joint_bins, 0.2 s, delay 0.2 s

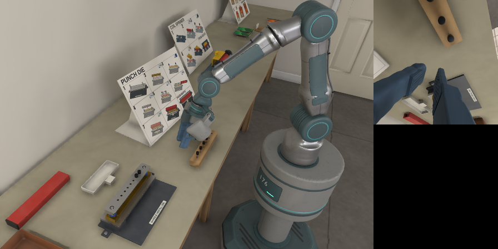R joints 19 11 119 12 32 -20, 518 -142 104, 32 1 -95, 15 99 6, 19. Torso joints 36. Base. Camera 940 584 820, -41 -69 -60, -88 47 6

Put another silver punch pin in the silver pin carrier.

140 117 145 131 123 122 54 128 128 128 128
